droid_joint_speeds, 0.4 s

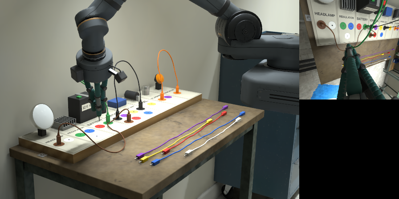R joints -28 -9 45 96 -48 56 9, 573 210 143, 19 -36 -91, 58 -71 40, 14. Torso joints 878. Base. Camera -179 1340 585, 44 -85 -29, -89 -46 1

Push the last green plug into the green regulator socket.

[-0.10, 0.06, 0.62, -0.66, -0.81, 0.49, 0.46, 1.00, 0.000, 0.000, 0.000, 0.000]
